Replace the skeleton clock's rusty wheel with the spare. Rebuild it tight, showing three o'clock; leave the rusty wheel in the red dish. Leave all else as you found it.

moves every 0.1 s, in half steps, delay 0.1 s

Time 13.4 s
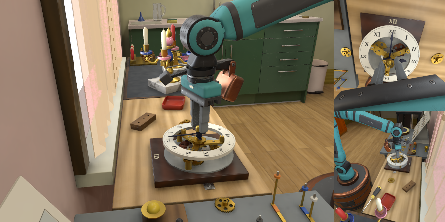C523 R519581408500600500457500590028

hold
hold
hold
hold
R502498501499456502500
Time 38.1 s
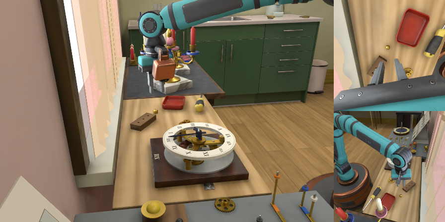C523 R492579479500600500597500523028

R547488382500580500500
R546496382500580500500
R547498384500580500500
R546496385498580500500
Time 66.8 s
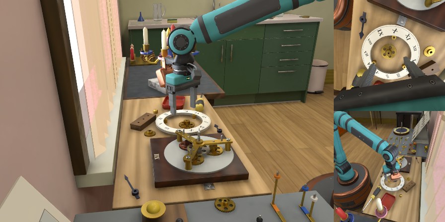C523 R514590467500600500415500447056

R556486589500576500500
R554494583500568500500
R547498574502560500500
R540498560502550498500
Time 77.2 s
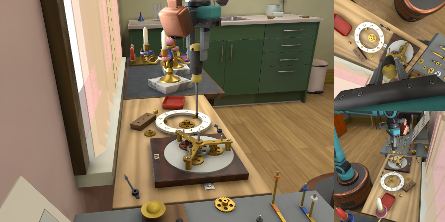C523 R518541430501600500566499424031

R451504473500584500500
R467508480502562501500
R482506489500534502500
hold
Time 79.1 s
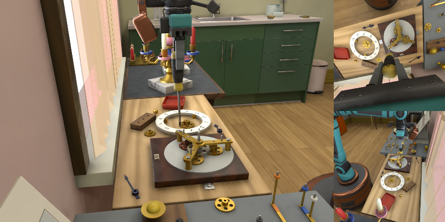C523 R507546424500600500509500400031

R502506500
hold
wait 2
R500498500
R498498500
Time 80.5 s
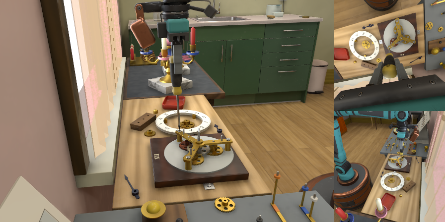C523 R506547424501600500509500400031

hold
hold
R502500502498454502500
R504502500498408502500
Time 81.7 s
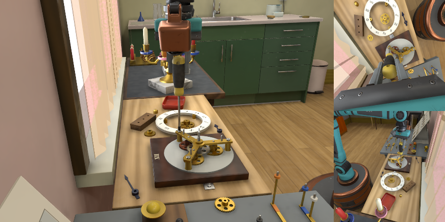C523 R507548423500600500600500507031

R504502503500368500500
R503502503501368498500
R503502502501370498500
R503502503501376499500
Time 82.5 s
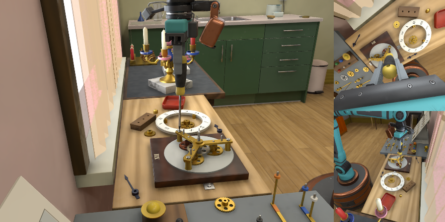C523 R508548424500600499521501598031

R502502502502500500500
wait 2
R502494502
R502484502
R502474502
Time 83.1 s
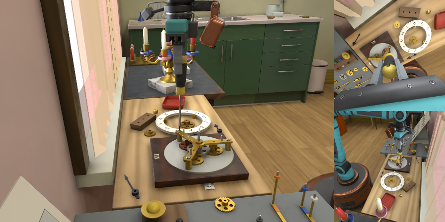C523 R508547424500600500520500598031

R504466497500506500500
R505468485500542500500
R504472471500580500500
R504480457501608502500
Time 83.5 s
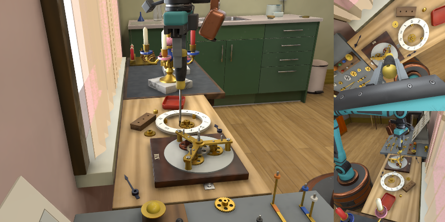C523 R508542421500600500541500591031

R506488451498616501500
R506492449498618501500
R507494451499618501500
R506496448500618500500
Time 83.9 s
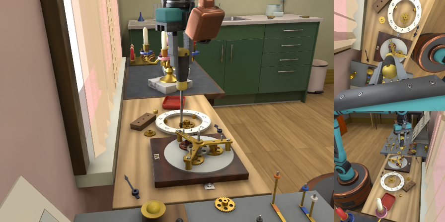C523 R508541412500600500591500540031

R507496450500618500500
R506496450500618500500
R506496450500618502500
R507498449498618502500
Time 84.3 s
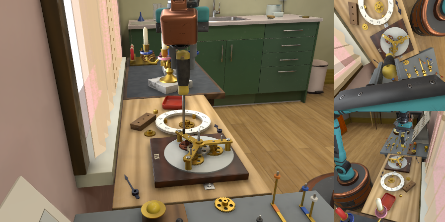C523 R509541404501600501597500477031

R506498449499618503500
R505500451498620501500
R506500451500616500500
R506504458500602500500
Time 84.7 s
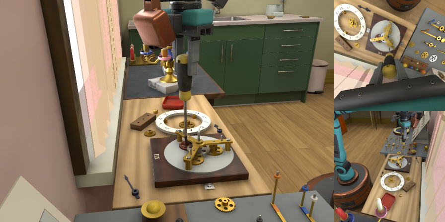C523 R510541394500600500549500413031

R505506466500582500500
R504504482500550500500
R504500493500524500500
hold
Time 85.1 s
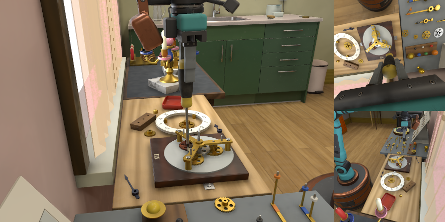C523 R510542389500600500514500401031

hold
hold
R504514502498502500500
R506528503498506500500
R506530503
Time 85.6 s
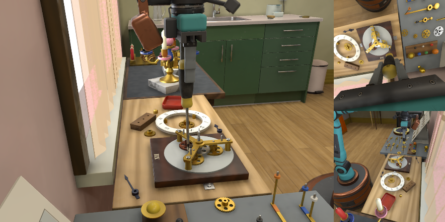C523 R510543389500600500513500401031

R504518500
hold
hold
hold
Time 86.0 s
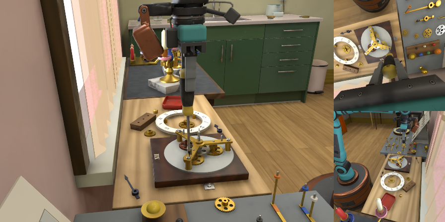C523 R511547389500600500510500401031

R500498502
hold
R498498502500500502500
R498498502
R496498500
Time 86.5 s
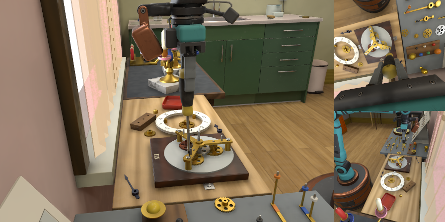C523 R510547389501600500510500401031

hold
R498498500
hold
R502500502
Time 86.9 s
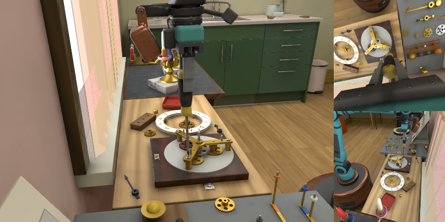C523 R510547389501600500510500401031

R506502503
hold
hold
hold
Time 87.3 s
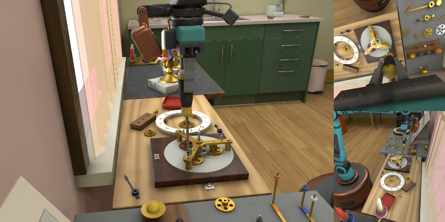C523 R510548389500600500510500401031

hold
R502502500500458500500
R504502500500416500500
R504502501500384500500
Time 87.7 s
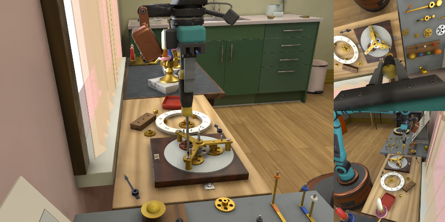C523 R510548389500600500516500401031

R504502501500378500500
R504502502500378500500
R502502501500378500500
R503502500500376500500
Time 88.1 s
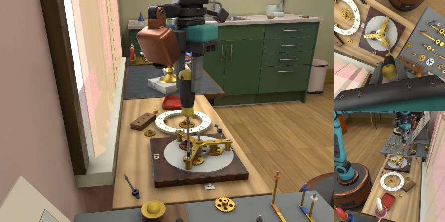C523 R511548389500600500583500444031

R503502501501376502500
R503502501501376502500
R502502502500378502500
R502502502500378500500
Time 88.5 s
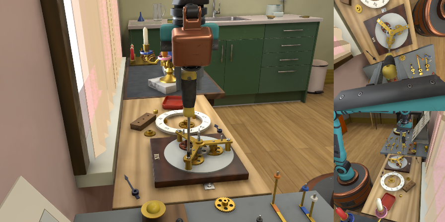C523 R511548389500600500599500517031

R501502502500378500500
R501502503501376503500
R503502502500376503500
R503502503500376503500
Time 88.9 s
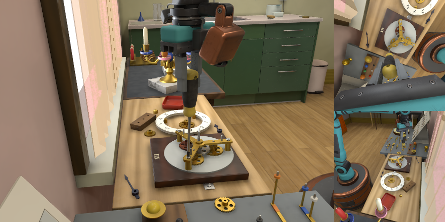C523 R511548389501600500560500580031

R501502502501384502500
R501502502501420502500
R500502500500460502500
hold
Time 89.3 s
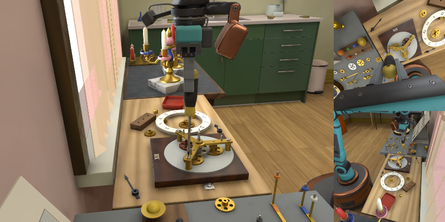C523 R511548389500600500503500600031

hold
hold
R502494502
R502486502
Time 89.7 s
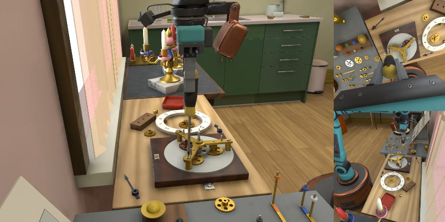C523 R511548389501600500500500600031

R502474502
R504466502500506502500
R514466508500538500500
R522474516500576500500
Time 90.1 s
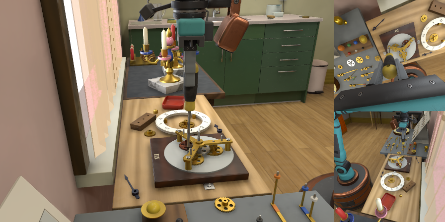C523 R511543390500600500507500600031

R532482524500602500500
R537486529500610500500
R540490529500612500500
R538494528500612500500
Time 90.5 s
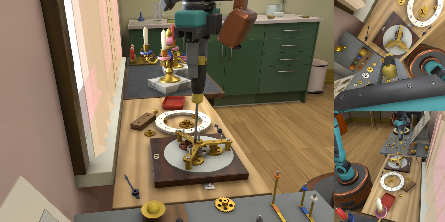C523 R517541394500600500566500575031

R540496526500612500500
R539496528499612502500
R539496528499612502500
R539494528500612500500
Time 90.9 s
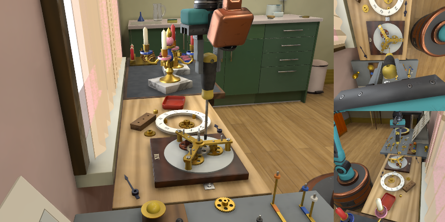C523 R524541399500600500599500514031

R538496528500612500500
R539498529500614500500
R539498529500614500500
R539498527500612500500
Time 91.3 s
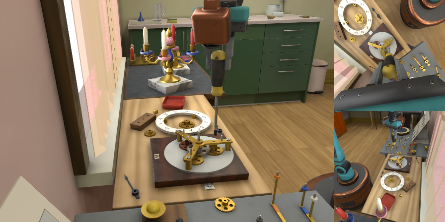C523 R530541404500600500585500447031

R539498528500612500500
R538502527500610500500
R532504525500598500500
R526506518500580500500
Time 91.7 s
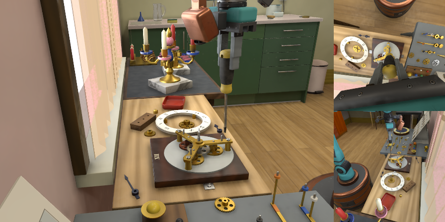C523 R537542408500600500532499405031

R517504512502550501500
hold
R504498501500506500500
R502498500500502500500
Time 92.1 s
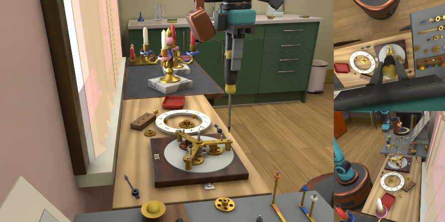C523 R538542410500600500511500401031

hold
hold
R504512500
R504526500
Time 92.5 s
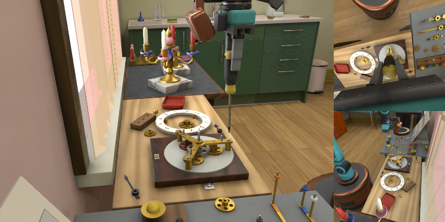C523 R538543410500600500510500401031

R504528500
R504518500
hold
hold
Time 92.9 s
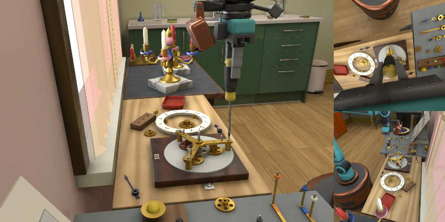C523 R539547410500600500510500401031

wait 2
R500498500
R498498500
R496498500
R496498502
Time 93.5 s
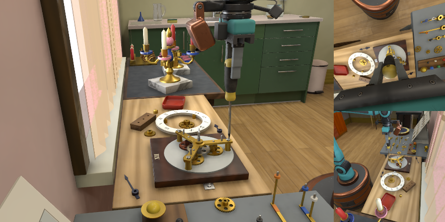C523 R538547409501600500510500401031

R496498502
R496498502
R498498500
R500500500
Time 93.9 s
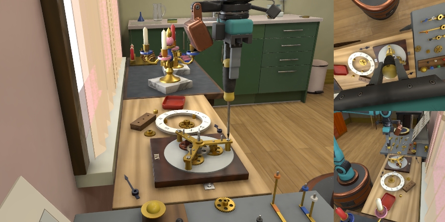C523 R538547410501600500510500401031

R504502500
R506502501
hold
hold
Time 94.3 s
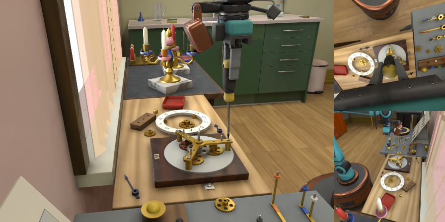C523 R538548409501600500510500401031

hold
R504502500500460502500
R504502498500418502500
R504502499500388502500
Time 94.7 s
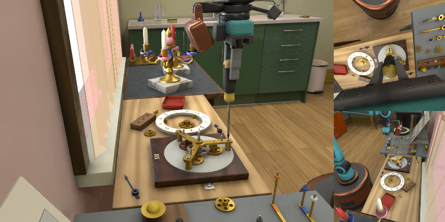C523 R538548409500600500523500403031

R503502499500382500500
R503502499498382499500
R503502500500380500500
R506502500500380500500
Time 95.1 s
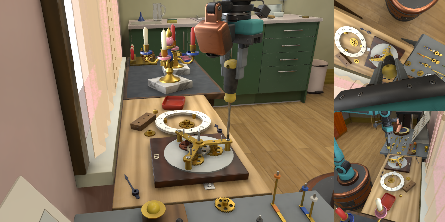C523 R538548409500600500581500442031

R504502500500380500500
R504502501500382500500
R504502501500382498500
R504502502500380500500
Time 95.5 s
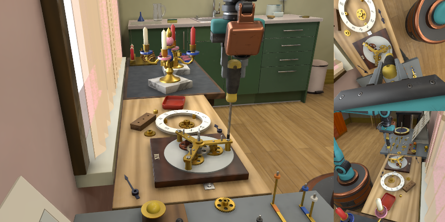C523 R539548409499600500599501512031

R503502503500380500500
R504502502500380500500
R503502502501382498500
R503502503501382499500
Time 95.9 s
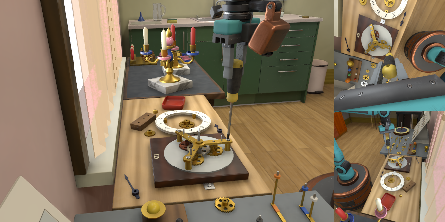C523 R539548409499600499565501576031

R502502503502388499500
R501502502500420500500
R502502501
hold
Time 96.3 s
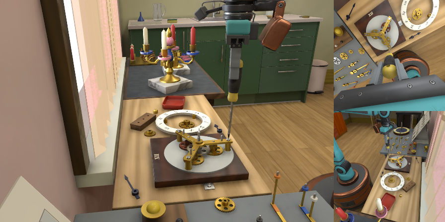C523 R539548410500600499511501599031

hold
hold
R502494500500500500507
R502486500
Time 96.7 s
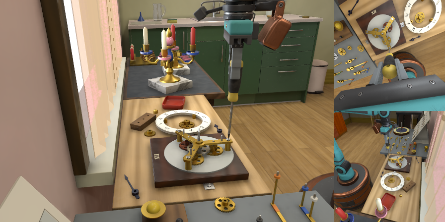C523 R540548410500600499509501600031

R502474500
R503468506500506500500
R501468528500532500500
R499472554500566500500
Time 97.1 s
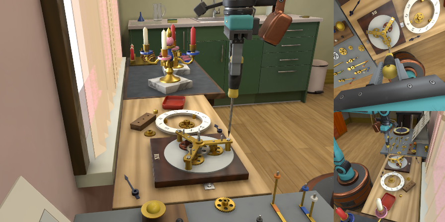C523 R540544410500600500510500600031

R498478579500594500500
R498486592500608500500
R499494599502612499500
R500496599502614499500
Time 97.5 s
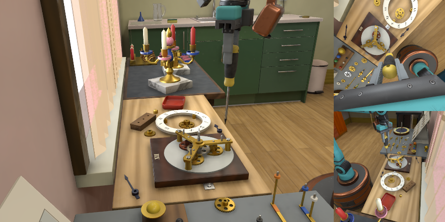C523 R539541424500600499563501577031

R499498599500614500500
R498498599502614501500
R497498600502614501500
R498498599502616501500
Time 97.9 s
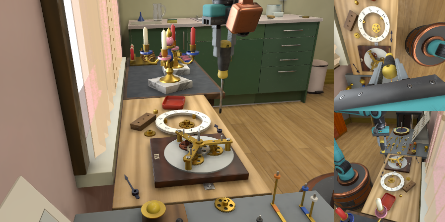C523 R538541441500600500599500517031

R498498598500616500500
R500496599500614500500
R497496599500614500500
R498496599501614502500
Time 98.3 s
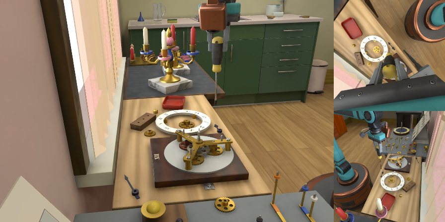C523 R537541459500600499585499448031

R495498598498614507500
R495498596495614514500
R494500598495614523500
R493500599498614525500
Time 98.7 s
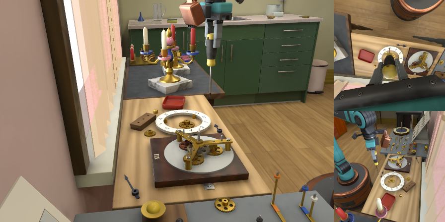C523 R536541475496600498539500408031

R492502603502614527500
R492506602507616526500
R495516604512616525500
R497530598516614522500
